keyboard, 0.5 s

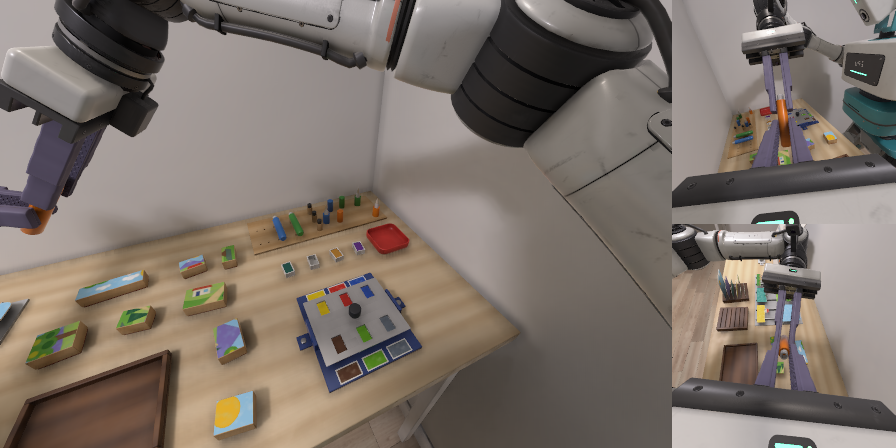R -324 141 244, -69 71 -12, -17 1 99, 18. L -359 165 238, 95 26 17, 18 0 -98, 18. Base. Head -12 38. Camera 1271, 0 62 79, 100 0 0

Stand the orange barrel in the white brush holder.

R> x5 L> z16
